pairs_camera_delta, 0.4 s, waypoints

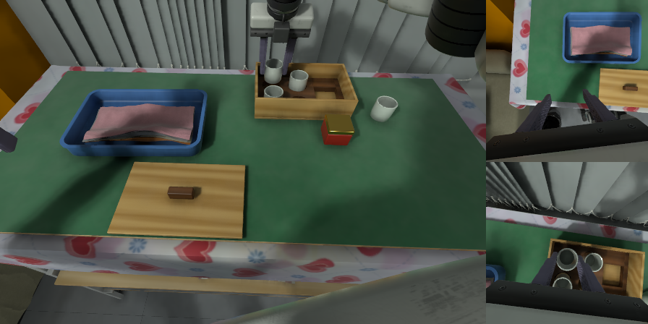R 83 -253 646, 1 36 93, 100 3 -2, 48. L -387 -24 341, -3 44 90, 99 -13 10, 80. Base. Head -12 53. Camera 457, 0 -60 -80

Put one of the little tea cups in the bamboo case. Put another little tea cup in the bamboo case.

R: position x=+0 y=+6 z=+9 rotation rx=+0.1 ry=-0.1 rz=+0.0 grip=-7 | base forward=+0 left=+0 turn_left=+0.0
